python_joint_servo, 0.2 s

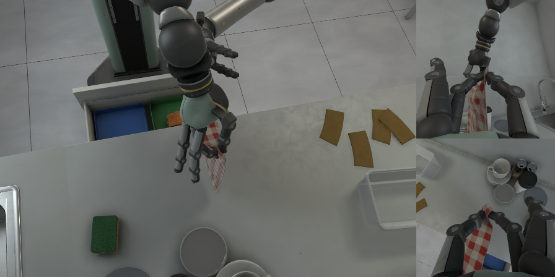R joints 127 -16 -125 54 -48 27 -124, 715 163 1141, 52 22 -82, 45 -89 5, 0, tips 0 -8 146, 23 77 145, 0 8 148, -23 87 142. L joints 11 48 -55 131 55 10 102, 511 158 1136, 73 -24 64, -22 -97 -11, 0, tips 0 9 146, 23 -83 143, 0 -7 148, -23 -86 142. Torso joints 686. Base. Camera 927 49 1786, -34 14 -93, 21 98 7
right.servo_j([2.221, -0.277, -2.176, 0.936, -0.846, 0.474, -2.162])
right.gripper.move(0.000)
right.move_thumb(0.000, -0.008, 0.146)
right.move_index(0.023, 0.077, 0.145)
right.move_middle(0.000, 0.008, 0.148)
right.move_ring(-0.023, 0.087, 0.142)
left.servo_j([0.188, 0.829, -0.962, 2.288, 0.954, 0.181, 1.788])
left.gripper.move(0.000)
left.move_thumb(0.000, 0.009, 0.146)
left.move_index(0.023, -0.083, 0.143)
left.move_middle(0.000, -0.007, 0.148)
left.move_ring(-0.023, -0.086, 0.142)
torso.move(0.686)
base.move(0.000, 0.000, 0.000)

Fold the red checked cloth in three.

right.move_thumb(0.000, 0.008, 0.138)
right.move_index(0.023, 0.078, 0.145)
right.move_middle(0.000, -0.015, 0.136)
right.move_ring(-0.023, 0.090, 0.139)
left.servo_j([0.188, 0.828, -0.963, 2.287, 0.954, 0.181, 1.788])
left.move_thumb(0.000, -0.008, 0.138)
left.move_index(0.023, -0.088, 0.140)
left.move_middle(0.000, 0.018, 0.135)
left.move_ring(-0.023, -0.089, 0.140)
